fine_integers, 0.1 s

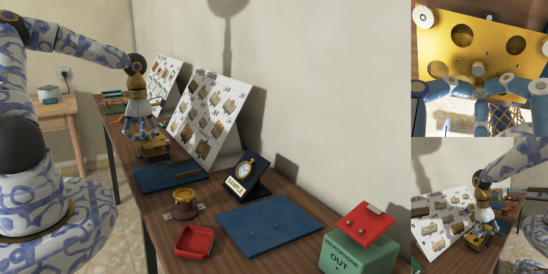R 366 289 928, 0 0 -100, -30 -95 0, 18, tips 0 -17 131, 17 6 132, -13 10 132. Base. Camera 189 -604 1303, 39 84 -38, 90 -43 -1
36559,28877,92756,31034,-4788,-72,1781,0,-1691,13140,1651,558,13219,-1276,1027,13185,0,0,0

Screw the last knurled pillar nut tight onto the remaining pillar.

36584,28796,92730,31340,1768,-65,2489,0,-1991,13141,1973,742,13210,-1602,1281,13176,7,14,-1
